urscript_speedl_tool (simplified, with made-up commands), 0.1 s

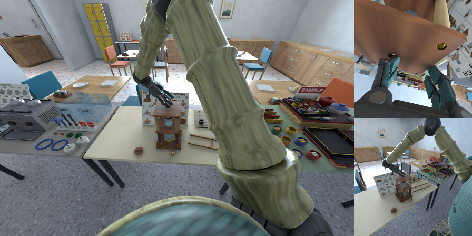R -48 430 667, 71 70 -5, 6 1 100, 69. Base. Head -27 41. Camera 770, 0 66 76, 100 0 0

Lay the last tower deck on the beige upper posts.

speedl(in_tool([0.016, -0.003, 0.022, 0.00, 0.00, 0.00]), a=5)
rq_move(121)
set_base([0.000, 0.000, 0.00])
set_head([0.00, 0.00])
